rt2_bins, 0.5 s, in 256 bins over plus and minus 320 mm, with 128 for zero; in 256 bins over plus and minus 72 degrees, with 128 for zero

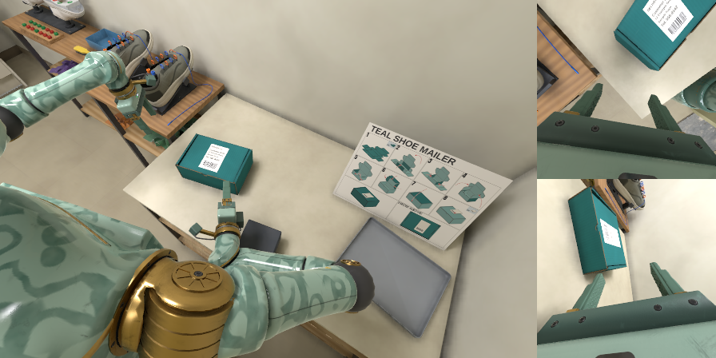R 363 -118 179, 89 40 -22, 25 -1 97, 80. L 526 228 228, 6 -16 -99, -92 -40 1, 80. Base. Camera 70 -334 840, 50 15 -85, 30 -95 1

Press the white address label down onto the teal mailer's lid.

1 128 128 128 128 128 128 71 128 128 128 128 128 128 69 128 128 128
